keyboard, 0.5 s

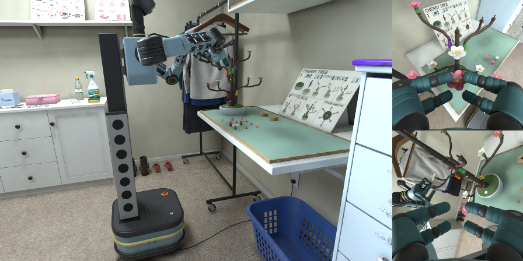R 113 21 1293, 14 42 90, 41 80 -44, 21, tips 19 -18 109, 19 19 109, -19 18 109, -19 -19 109. L 93 25 1546, 69 61 -39, -50 0 -87, 14, tips 19 15 108, 19 -15 107, -19 -16 109, -19 15 109. Base. Camera 1168, -1 29 96, 100 3 0

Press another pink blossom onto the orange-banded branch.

R> d1 L> d19 r13 s11 z2 index 0 0 -1
